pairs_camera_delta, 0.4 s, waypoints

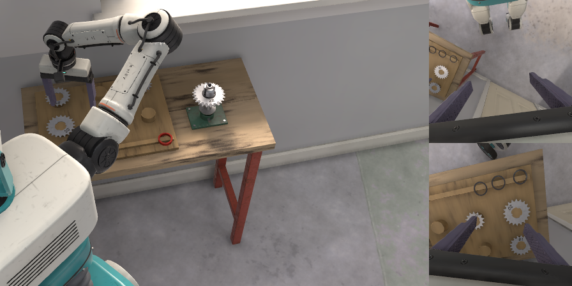R -413 -118 1624, -6 60 80, -99 -10 0, 105. L -647 -31 1224, -8 59 80, -61 61 -51, 128. Camera 1403, 7 -60 -80

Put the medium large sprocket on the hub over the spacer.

R: position x=-53 y=+39 z=+37 rotation rx=+0.1 ry=-2.9 rz=-2.6 | L: position x=+0 y=+0 z=+0 rotation rx=+0.0 ry=+0.1 rz=-0.1
